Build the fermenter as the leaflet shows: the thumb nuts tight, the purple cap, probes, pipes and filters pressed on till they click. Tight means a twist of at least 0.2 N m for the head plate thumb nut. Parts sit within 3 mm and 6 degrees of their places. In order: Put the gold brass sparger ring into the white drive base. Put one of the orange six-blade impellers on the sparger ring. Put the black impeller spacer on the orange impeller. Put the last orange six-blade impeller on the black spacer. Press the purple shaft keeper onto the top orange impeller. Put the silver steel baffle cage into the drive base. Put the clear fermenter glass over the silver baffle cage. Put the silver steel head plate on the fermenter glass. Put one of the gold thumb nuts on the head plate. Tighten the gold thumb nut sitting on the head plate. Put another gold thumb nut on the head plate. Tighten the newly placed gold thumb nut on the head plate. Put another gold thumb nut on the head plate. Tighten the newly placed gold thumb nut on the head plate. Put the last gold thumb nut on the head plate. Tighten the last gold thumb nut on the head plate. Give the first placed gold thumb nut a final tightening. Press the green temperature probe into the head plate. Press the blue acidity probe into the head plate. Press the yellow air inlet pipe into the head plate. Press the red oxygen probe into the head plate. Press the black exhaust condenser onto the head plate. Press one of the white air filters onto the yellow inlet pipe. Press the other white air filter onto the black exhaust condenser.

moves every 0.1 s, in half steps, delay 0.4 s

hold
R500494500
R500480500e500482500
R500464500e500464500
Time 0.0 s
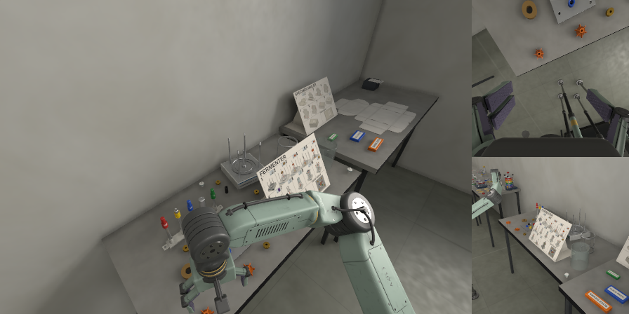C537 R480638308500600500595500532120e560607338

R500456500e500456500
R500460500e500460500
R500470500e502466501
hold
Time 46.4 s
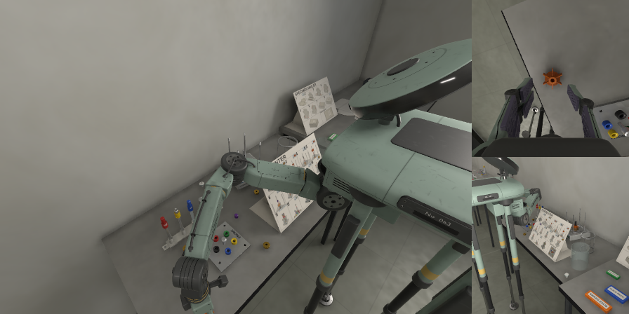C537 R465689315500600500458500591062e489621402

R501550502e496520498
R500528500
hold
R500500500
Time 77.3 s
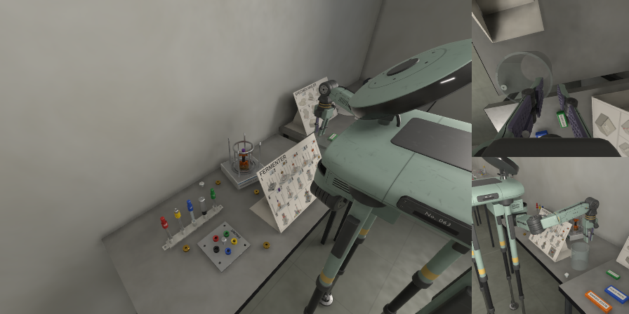C537 R608658519500600500450500586026e648618442

R500528500
hold
R500500500
R499498498500500500474
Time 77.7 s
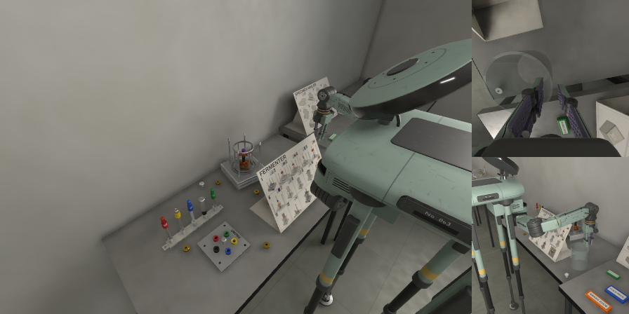C537 R608668520500600499450501586026e649622441

R500500500
R500500500
hold
hold
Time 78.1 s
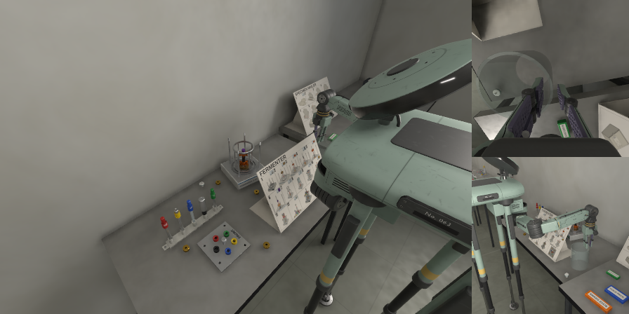C537 R608670520500600500450500586026e650624441

hold
hold
hold
hold
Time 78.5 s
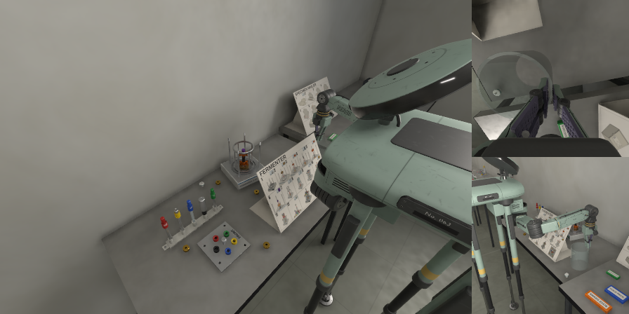C537 R608670520500600500449500586007e650624441

hold
R500488500
R496472501
R479444504500508500500
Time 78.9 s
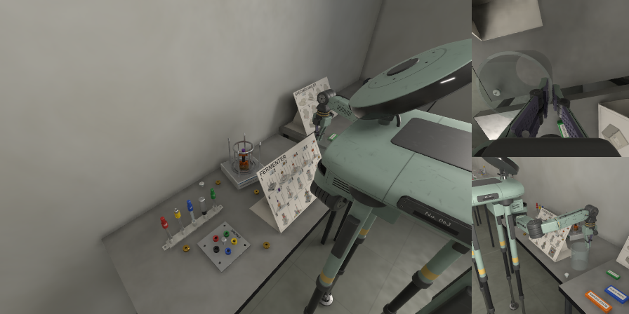C537 R608670520500600500450500586006e650624441

R456420509499516498500e467454526
R434418516499522498500e453446538
R422426520497526499500e445450543
R413430521497528499500e438454545
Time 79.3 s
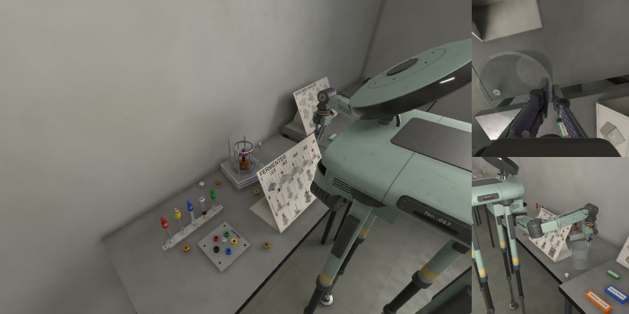C537 R607667520499600500450499587006e650623441

R410430520499528498500e435456542
R410432516499528498500e432460539
R410434508498528501500e432460535
R408432505498528501500e429456527
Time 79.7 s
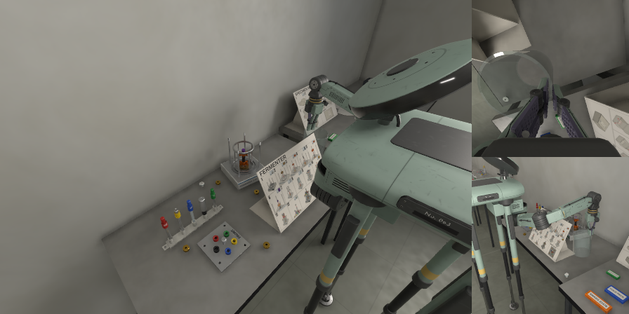C537 R593651523499600500467500594006e641614448

R412434500499528498500e428462525
R410432497499526498500e427482531
R410434494498524501500
R411434488497524502500
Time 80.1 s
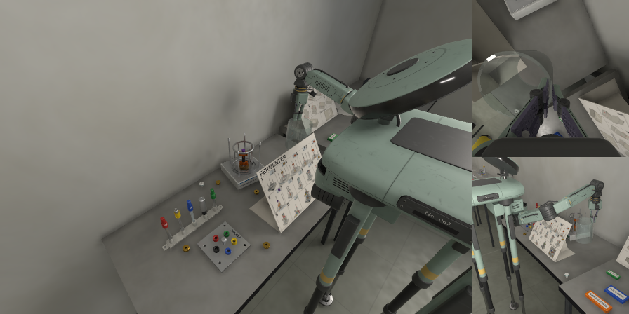C537 R573637526498600500488500599006e627605457

R409432485498526501500
R419442486498522501500
R428450485498520501500e435474499
R434458483502518503500e452474493
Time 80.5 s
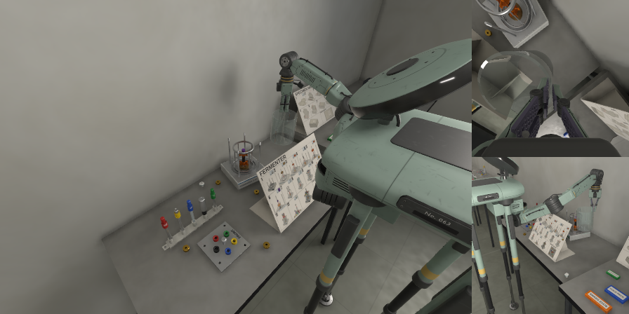C537 R554623526498600500508500600006e611599463

R433462477508518505500e466476488
R424468468508520505500
R412474457504524507500
R412490445496524505500
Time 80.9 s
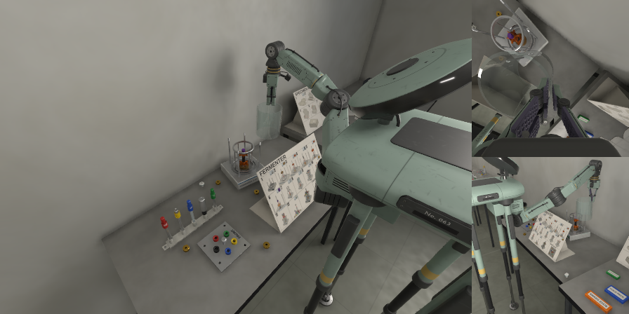C537 R537612523498600500524500597006e595593465

R422506439489520502500
R444518446486514497500
R465520461488510496500
R487510480
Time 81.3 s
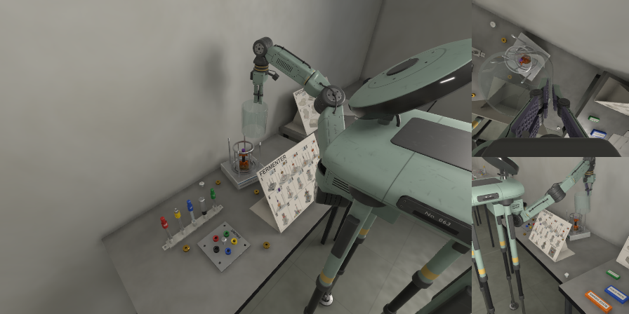C537 R519606515495600507540496591006e588588463

R497500492
hold
R500494500497500502500
hold
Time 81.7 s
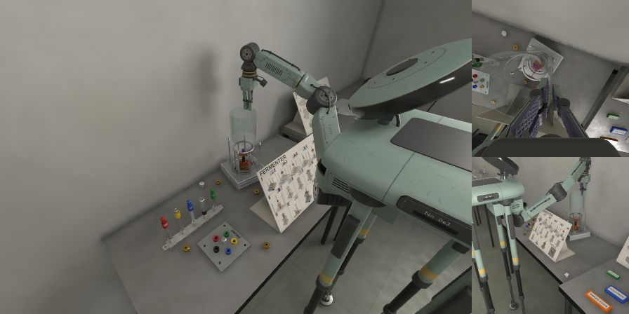C537 R509611505498600500549501587006e580589465

R502496499
R502500499497500502500
R500512500494500502500
R498528501493500500500
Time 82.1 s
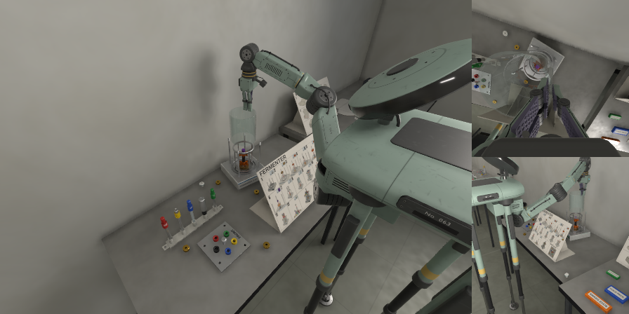C537 R508610505497600499549502587006e580590465

R498544501e514518510
R502552499497500502500e524520511
R503546498e523520509
R502532499
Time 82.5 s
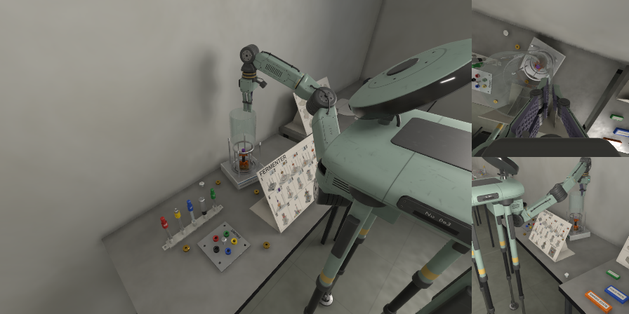C537 R508613505497600498549503587006e580590465

R499514498
R499500498
hold
hold
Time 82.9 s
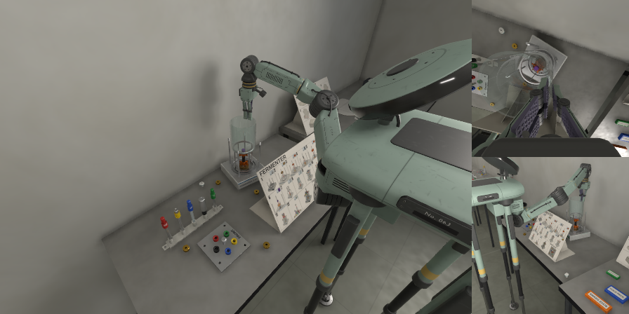C537 R509624505497600497549504587006e585595468

R500526500
R500558500
R502582499e524534515
R502590499e524536515
R502588499e520538516
